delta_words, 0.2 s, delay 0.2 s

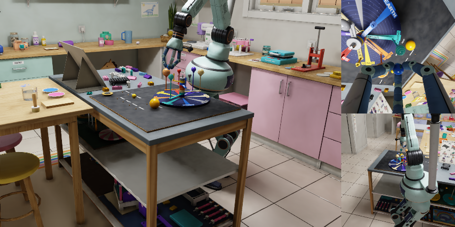R 2 352 1747, -26 95 -17, -78 -31 -54, 21, tips 0 -18 146, 16 9 146, -16 9 146. Base. Camera 1331, 1 34 94, 100 -2 0

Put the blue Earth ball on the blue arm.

R right 81 down 9 away 2 cw 2 close 15t500506497i492494496m509495496
